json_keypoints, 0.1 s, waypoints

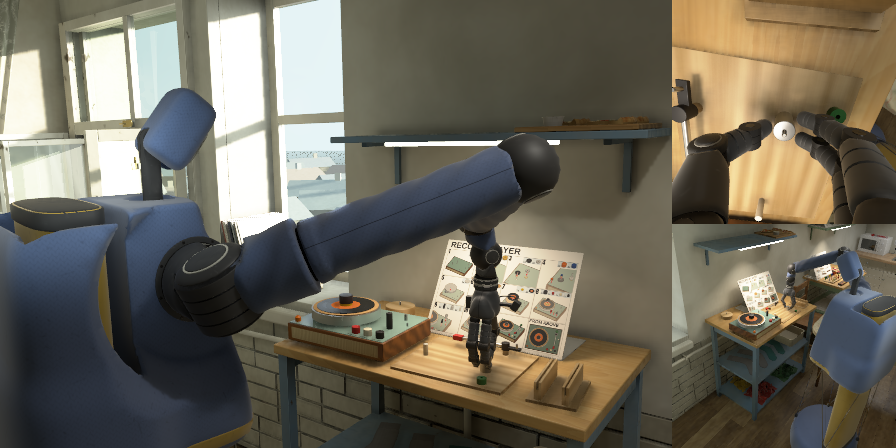R 792 -240 46, 0 0 -100, -94 -34 0, 30, tips 0 -27 176, 15 26 178, -15 26 178. Base. Camera -401 -1168 623, 61 78 -15, 78 -62 -3
{"arm": {"points": [792.0, -240.4, 166.4, 815.6, -231.6, 46.4, 768.3, -248.9, 46.4], "thumb": [0.0, -27.0, 176.1], "index": [15.2, 25.9, 178.3], "middle": [-15.2, 26.1, 178.0]}, "base": [0.0, 0.0, 0.000]}

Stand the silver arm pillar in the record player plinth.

{"arm": {"points": [792.3, -240.8, 167.0, 812.7, -233.1, 47.0, 771.9, -248.0, 47.0], "thumb": [0.0, -23.5, 176.1], "index": [15.2, 20.9, 178.3], "middle": [-15.2, 21.6, 178.0]}, "base": [0.0, 0.1, 0.001]}
